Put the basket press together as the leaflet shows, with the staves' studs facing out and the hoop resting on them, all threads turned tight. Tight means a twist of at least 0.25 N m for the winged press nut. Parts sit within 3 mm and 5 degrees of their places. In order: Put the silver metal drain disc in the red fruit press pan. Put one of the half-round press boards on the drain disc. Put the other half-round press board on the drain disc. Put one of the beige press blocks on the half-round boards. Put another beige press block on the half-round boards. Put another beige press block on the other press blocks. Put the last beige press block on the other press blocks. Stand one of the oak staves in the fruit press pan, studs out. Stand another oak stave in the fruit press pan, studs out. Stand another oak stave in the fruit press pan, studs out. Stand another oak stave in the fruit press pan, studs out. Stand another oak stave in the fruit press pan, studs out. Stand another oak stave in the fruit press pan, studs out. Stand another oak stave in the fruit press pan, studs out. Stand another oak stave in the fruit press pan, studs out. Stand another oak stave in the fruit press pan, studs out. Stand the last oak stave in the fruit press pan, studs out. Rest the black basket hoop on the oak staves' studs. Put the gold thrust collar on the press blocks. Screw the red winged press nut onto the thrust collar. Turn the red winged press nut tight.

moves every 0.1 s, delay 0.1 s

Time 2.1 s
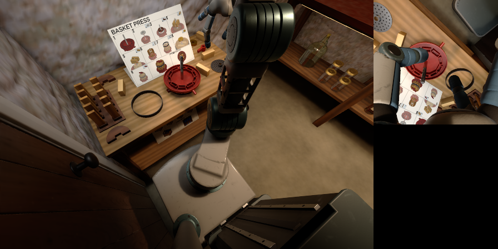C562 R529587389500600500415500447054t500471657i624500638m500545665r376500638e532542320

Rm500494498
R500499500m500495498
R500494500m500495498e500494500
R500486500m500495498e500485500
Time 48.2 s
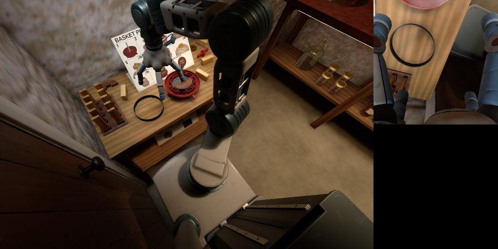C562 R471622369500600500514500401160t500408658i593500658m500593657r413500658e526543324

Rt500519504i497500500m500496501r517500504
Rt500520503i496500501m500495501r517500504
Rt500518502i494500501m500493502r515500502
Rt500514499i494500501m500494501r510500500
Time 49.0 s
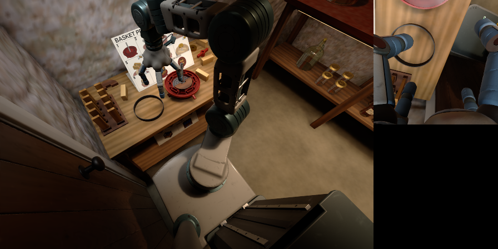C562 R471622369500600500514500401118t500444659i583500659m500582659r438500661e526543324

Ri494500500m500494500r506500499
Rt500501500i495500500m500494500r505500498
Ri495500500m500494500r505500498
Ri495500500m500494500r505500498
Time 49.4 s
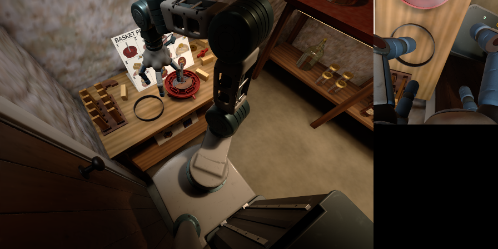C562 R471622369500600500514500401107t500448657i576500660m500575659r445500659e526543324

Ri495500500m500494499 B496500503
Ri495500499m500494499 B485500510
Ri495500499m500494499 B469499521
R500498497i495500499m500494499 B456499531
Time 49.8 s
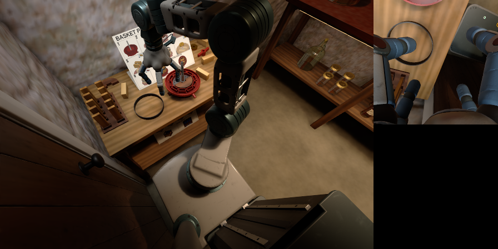C562 R472623369500600499514499401100t500449657i570500659m500567658r448500657e526543325

Ri494500499 B448498536
Ri494500499 B446498537
B450498534
B459499526
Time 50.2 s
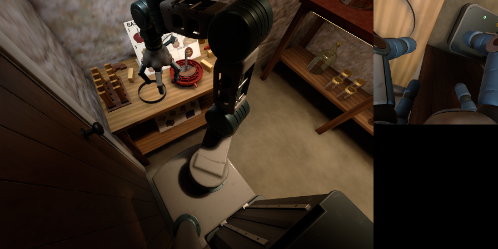C562 R471622369500600500514500401095t500449657i563500658m500563658r448500657e525543327

B473499517
R500501502 B489500506
B502500495
B509500483
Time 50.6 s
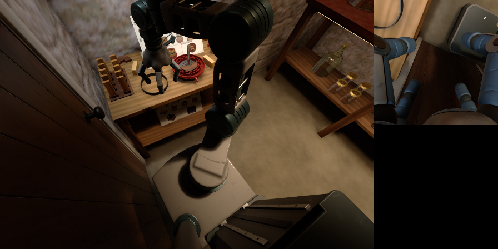C562 R471622369500600500514500401095t500449657i562500658m500563658r448500657e526543324

B515499471
R501500500 B520499461
R501501502 B525499452
B530498445
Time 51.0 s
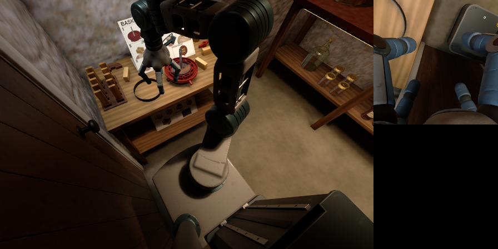C562 R471622369500600500514500401095t500449657i562500658m500563658r448500657e525542323

B534498436
B537498431
B539497427
B540497423
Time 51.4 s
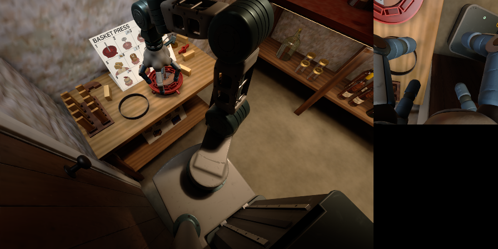C562 R472622370500600500514500401095t500449657i562500658m500563658r448500657e525543322

R501500501 B540497424
B540497426
B538497427
B536497432
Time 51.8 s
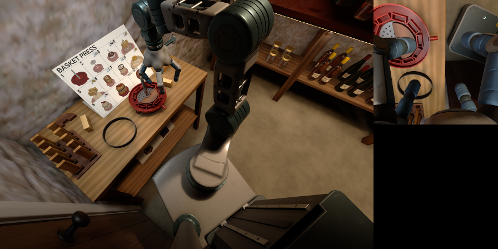C562 R472622370500600500514500401095t500449657i562500658m500563658r448500657e525543322

B533498439
B529498447
B524498455
R500499499 B518499465
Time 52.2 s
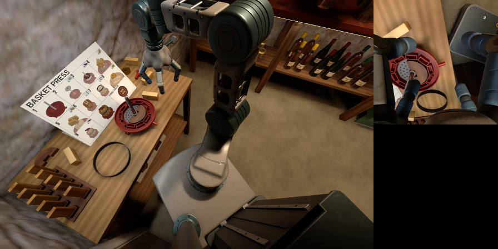C562 R472622370500600499514499401095t500449657i562500658m500563658r448500657e526543324

B513499476
R499499498 B507499486
R499500499 B504499498
B507499513
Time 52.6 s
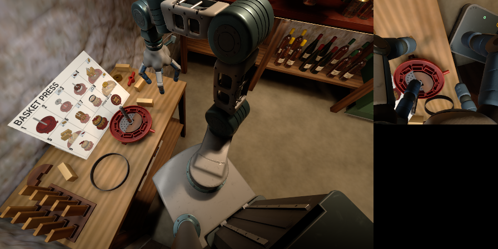C562 R472622369500600499514499401095t500449657i562500658m500563658r448500657e526543324

B515500531
R498501501 B524500549
B530501563
B533502571
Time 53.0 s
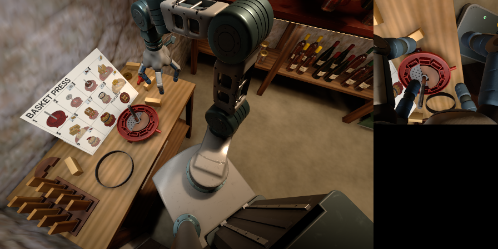C562 R471622369499600500514500401095t500449657i562500658m500563658r448500657e526543324

R499500499500499499500 B533502574
B531502567
B527501557
B520501543
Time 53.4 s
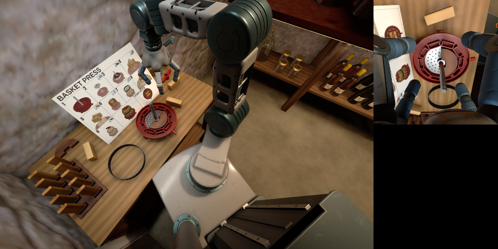C562 R471622369500600500515499401095t500449657i562500658m500563658r448500657e525543324

B511501526
R502499500
hold
R502500501500501501500
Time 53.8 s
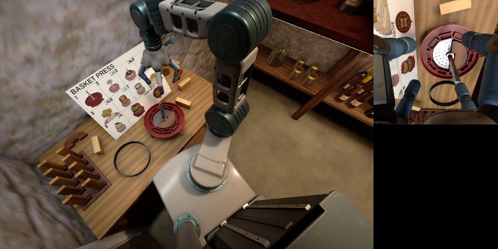C562 R471622369501600500515500401095t500449657i562500658m500563658r448500657e525543325

hold
hold
hold
hold
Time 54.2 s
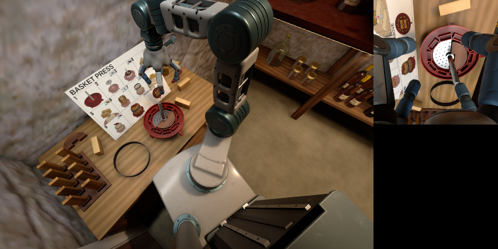C562 R471622369500600500514500401095t500449657i562500658m500563658r448500657e526543324

hold
Rt500475500i486500500m500486500r483500500 B500500500
Ri489500501m500489501
Ri490500501m500490501r483500499
Ri491500501m500491501r489500500
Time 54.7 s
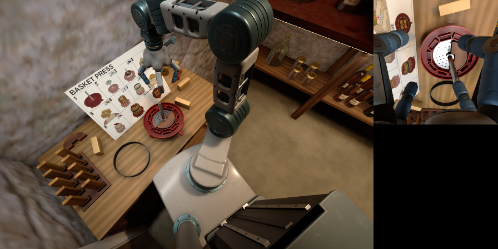C562 R471622369500600500514500401107t500427658i552500658m500553658r435500658e526543324

Ri490500501m500490501r492500500
Ri490500500m500490501r493500500
Ri489500500m500489500r496500500
Ri489500499m500489499
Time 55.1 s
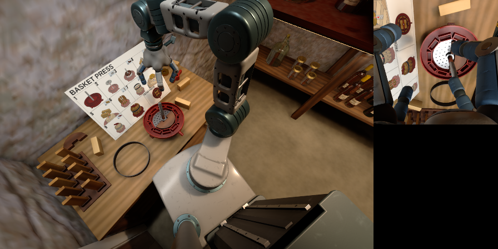C562 R471622369500600500514500401100t500424657i543500659m500543659r426500658e526543324

Ri489500499m500488499
Ri490500499m500489498
Ri493500499m500493499
hold
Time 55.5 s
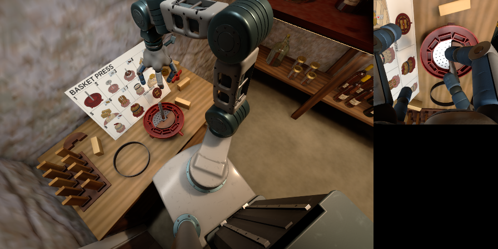C562 R471622369500600500514500401087t500424657i530500658m500530658r424500658e526543324

hold
R500491499
R499483499
R499486499
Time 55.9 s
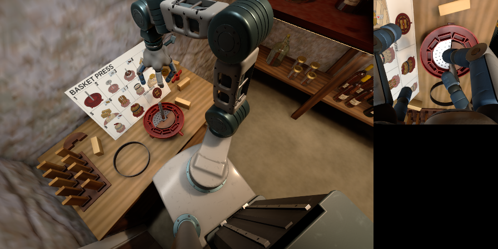C562 R471621369500600500514500401084t500424657i527500658m500527658r424500658e526542324

hold
hold
hold
Rt500525500i508500500m500508500r517500502
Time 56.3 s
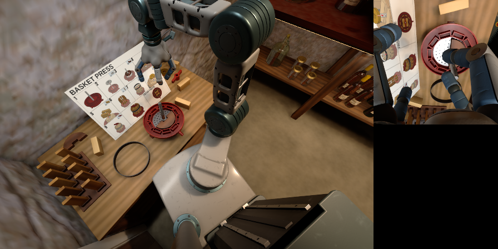C562 R471618369500600500514500401084t500424657i527500658m500527658r424500658e526542324

Ri510500501m500510501
Ri511500501m500511501r517500501
Ri511500501m500512501r511500499
Ri511500501m500511501r508500499
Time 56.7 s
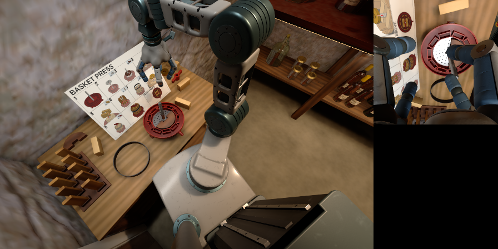C562 R471618369500600500514500401070t500448658i537500658m500537658r441500659e526542324

Ri511500500m500511500r506500498
Ri511500500m500511500r504500499
Ri511500499m500511499
Ri511500499m500511499
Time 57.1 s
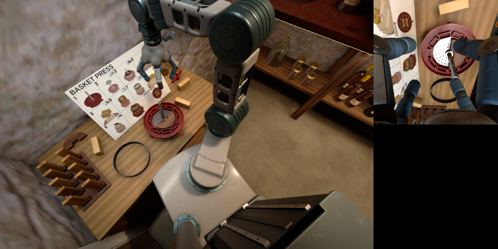C562 R471618369500600500514500401082t500449657i550500659m500550659r448500658e526542324

Ri511500499m500510499
hold
hold
hold
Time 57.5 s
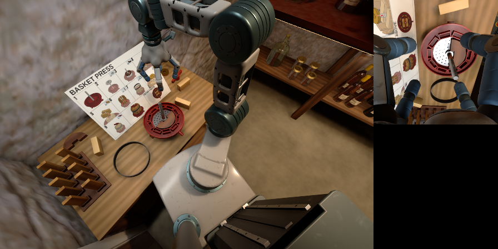C562 R471618369500600500514500401093t500449657i561500658m500561658r448500658e526542324

R487503492501503502500
R473506482502505503500
R458507473503507503500
R450507468503508502500
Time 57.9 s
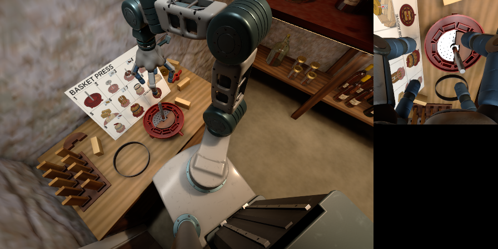C562 R464619364497600502509502400094t500449657i562500658m500561658r448500658e525542323

R446506466501509502500
R445506465500509501500
R445505466499509500500
R444506467498508499500
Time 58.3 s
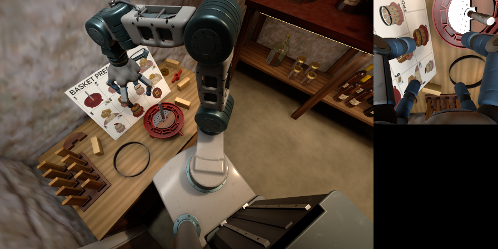C562 R441622350496600504496504400094t500449657i562500658m500561658r448500658e513543324

R444507469498508500500
R444508470498509500500
R444508470499509501500
R444508470500509502500
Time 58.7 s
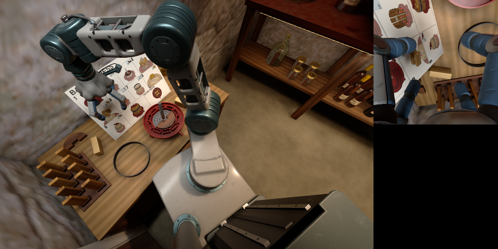C562 R418625336498600501483501401094t500449657i562500658m500561658r448500658e492545324

R445508469501510503500
R447508468502511504500e458516486
R447509467504511506500
R448511468506511508500
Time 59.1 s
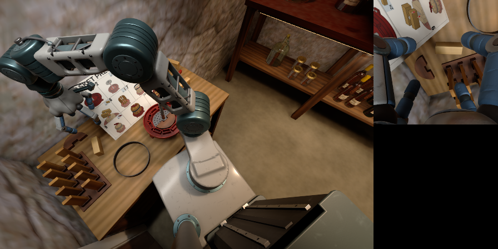C562 R395628323495600504468502405094t500449657i562500658m500561658r448500658e472551319

R447515470506509508500
R448520474506505507500
R454527484504498504500
R461534495502491500500
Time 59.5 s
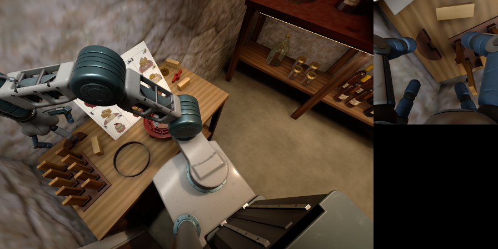C562 R371637311486598513459506409094t500449657i562500658m500561658r448500658e450561306

R467543509499482495500
R472550518497475491500
R480550523495473490500
R487544523494475492500
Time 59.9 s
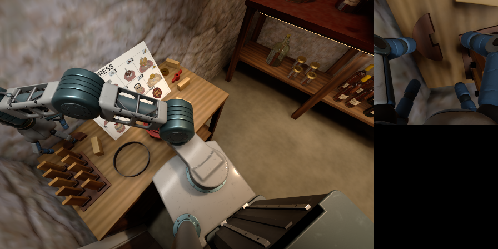C562 R360654314493600507485506401094t500449657i562500658m500561658r448500658e437571307

R493534520494481495500
R496526514496487497500
R498514508498493498500
R500505503
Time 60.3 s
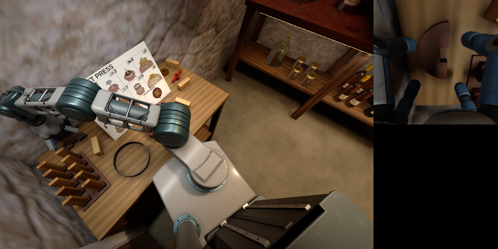C562 R357668320501600499510499401094t500449657i562500658m500561658r448500658e426586313

hold
hold
hold
R500509500
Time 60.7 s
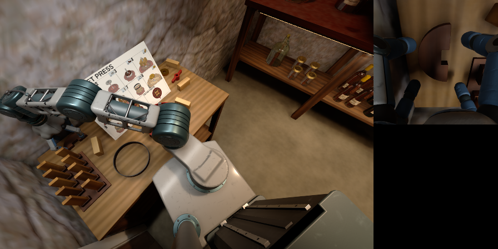C562 R357668321501600499510499401094t500449657i562500658m500561658r448500658e426587313

R500518500
R501520500
R500515500
R501509500
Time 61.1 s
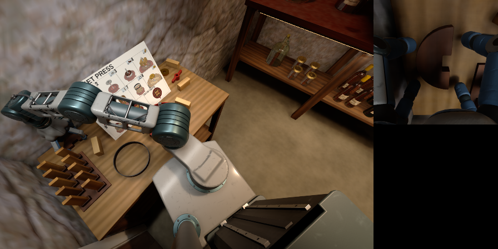C562 R357674321501600499510499401094t500449657i562500658m500561658r448500658e425589313

R500505500
R502502499
R503500497
R504499496
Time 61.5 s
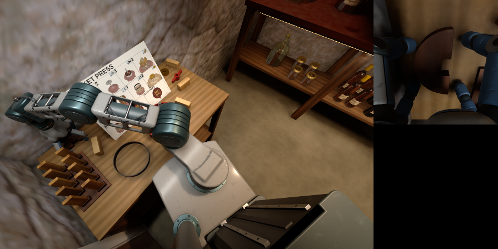C562 R357677320501600499510499401094t500449657i562500658m500561658r448500658e425590313

R505499496
R506500496
R506500496
R505500496e505500501
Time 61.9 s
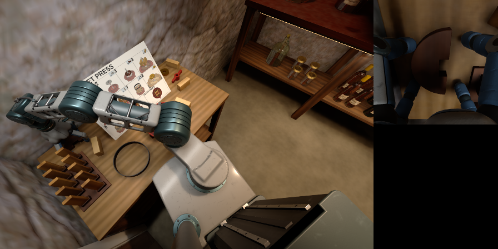C562 R359677319501600500510499400094t500449657i562500658m500561658r448500658e426588313

R503499497e504501501
R502497499e502497500
R499493500e502497500
R498489501e500497500
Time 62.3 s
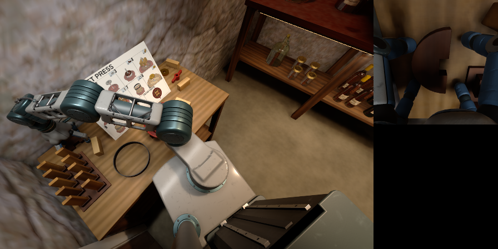C562 R360675318501600500510499401094t500449657i562500658m500561658r448500658e428587313

R497487503
R493489506
R491492507
R494497506
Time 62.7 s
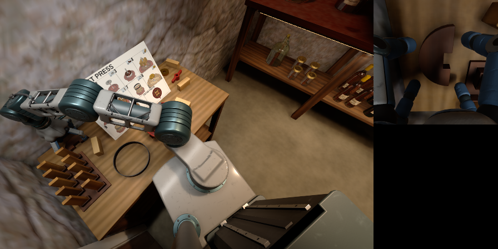C562 R358671320501600499510499401094t500449657i562500658m500561658r448500658e427586313

R498499502
hold
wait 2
Rt500517501i510500500m500511500r509500501
hold
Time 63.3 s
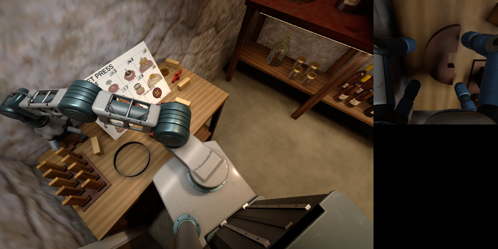C562 R357670320501600499510499401094t500449657i562500658m500561658r448500658e426588313

Rt500517500i509500500m500510500r509500501
Rt500508499i507500500m500507500r510500500
Ri506500500m500506500r511500500
Ri506500500m500506500r511500499
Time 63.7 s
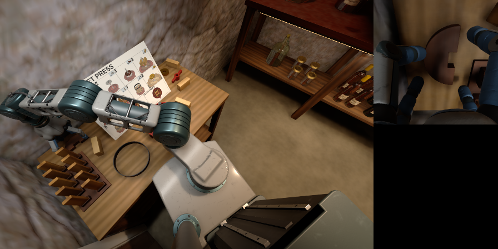C562 R357670320501600499510499401086t500468658i572500658m500573658r459500659e426588313

Ri506500500m500506500r509500499
Ri505500500m500505500
Ri505500500m500505500
Ri505500500m500505500
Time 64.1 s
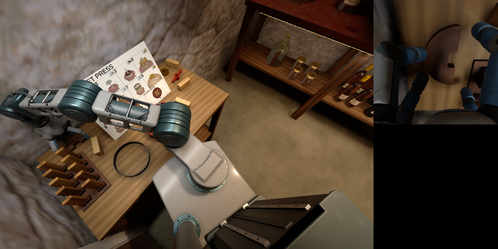C562 R357670320501600499510499401092t500469658i580500658m500580658r471500658e426588313

Ri505500500m500505500
Ri505500500m500504500
hold
R498503502500501501500
R494508505501502501500
R493513506
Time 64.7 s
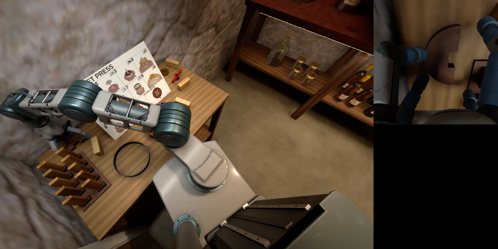C562 R357671321500600499510499400099t500469658i588500658m500587658r471500658e426588314

R495516503
R498512502
R500505501500500501500
hold
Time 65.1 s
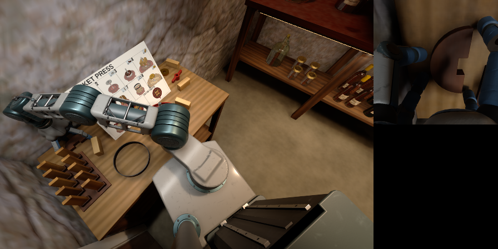C562 R355676322500600500508500400099t500469658i588500658m500587658r471500658e424592313

hold
R500500500
Rt500511500i498500499m500497500r508500500
hold
